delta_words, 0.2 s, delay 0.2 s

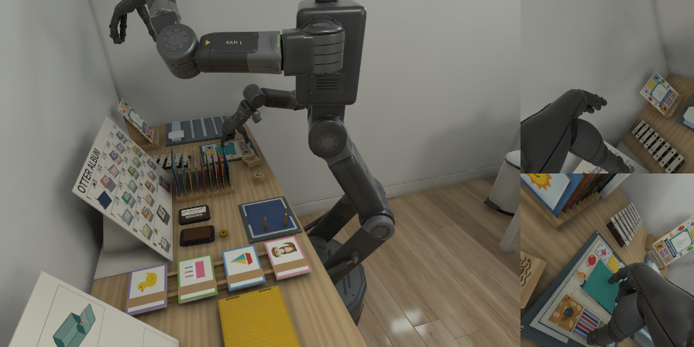R -133 586 1147, 2 97 25, -97 8 -23, 59, tips 15 -4 124, 15 97 125, 6 44 73, -10 41 65, -22 40 58. L -388 152 1041, -1 100 5, 99 2 -17, 96, tips 15 12 123, 21 -106 124, 4 -106 125, -13 -107 122, -28 -104 102. Base. Camera 1419, -3 54 84, 100 5 0

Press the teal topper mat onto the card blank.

R right 8 down 11 away 2 tipnear 2 tipright 2 open 1t500501500i500500500m500500501r500499501l501499502 L right 0 B500500500
